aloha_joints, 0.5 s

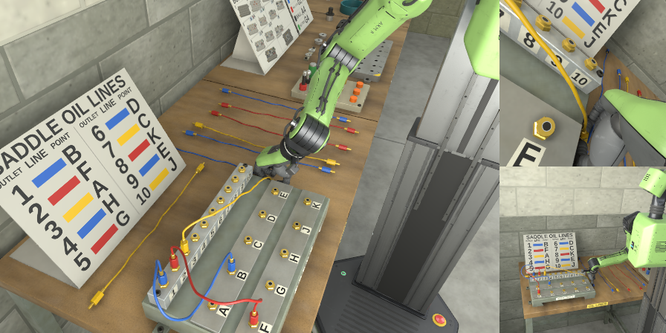R joints -27 32 114 -98 100, 219 -385 15, -16 11 -98, -3 -99 -11, 6, tips 18 31 106, 18 60 108, 6 44 74, -10 40 66. Torso joints 868. Base. Camera 887 -75 706, -66 -38 -65, -52 86 3
[-0.480, 0.554, 1.981, -1.711, 1.745, 0.06, 0.018, 0.031, 0.106, 0.018, 0.060, 0.108, 0.006, 0.044, 0.074, -0.010, 0.040, 0.066, 0.868, 0.000, 0.000, 0.000]

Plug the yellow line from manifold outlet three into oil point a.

[-0.479, 0.553, 1.977, -1.708, 1.744, 0.00, 0.020, 0.050, 0.096, 0.022, 0.041, 0.096, 0.006, 0.044, 0.070, -0.010, 0.040, 0.062, 0.868, 0.000, 0.000, 0.000]
